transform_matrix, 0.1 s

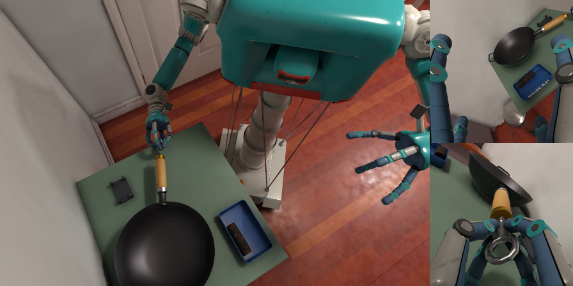R 313 -373 70, 94 35 0, 34 -93 -15, 12, tips 0 -12 123, 12 0 123, 0 14 123, -13 0 122. L 393 160 371, 46 -82 -34, -84 -52 13, 126, tips 0 73 123, 73 0 123, 0 -73 123, -73 0 123. Camera 643 -123 881, -42 -7 -90, -20 98 1
right matrix: 0.049 0.342 0.938 0.313 -0.145 -0.927 0.345 -0.373 0.988 -0.153 0.004 0.070; gripper: 0.012; thumb: 0.000 -0.012 0.123; index: 0.012 0.000 0.123; middle: 0.000 0.014 0.123; ring: -0.013 0.000 0.122
left matrix: 0.281 -0.843 0.458 0.393 -0.227 -0.522 -0.822 0.160 0.933 0.127 -0.338 0.371; gripper: 0.126; thumb: 0.000 0.073 0.123; index: 0.073 0.000 0.123; middle: 0.000 -0.073 0.123; ring: -0.073 0.000 0.123

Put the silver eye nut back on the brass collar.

right matrix: -0.106 0.329 0.938 0.316 0.296 -0.890 0.345 -0.373 0.949 0.315 -0.003 0.069; gripper: 0.000; thumb: 0.000 0.006 0.112; index: -0.012 0.000 0.106; middle: 0.000 -0.013 0.105; ring: 0.010 0.000 0.106
left matrix: 0.281 -0.843 0.458 0.393 -0.227 -0.523 -0.822 0.160 0.932 0.127 -0.338 0.371
